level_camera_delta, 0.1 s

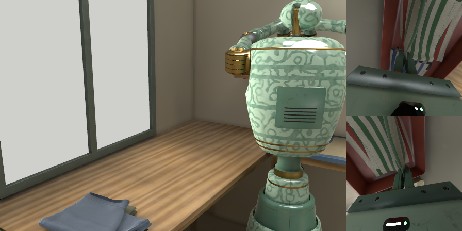R 757 211 2059, 18 94 29, 50 -34 80, 5. L 638 210 2132, 18 94 29, -49 34 -80, 8. Base. Camera 685, 0 25 97, 100 1 0

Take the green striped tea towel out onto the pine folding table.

R488476484497500502502 L489476485497500502497 B500500500
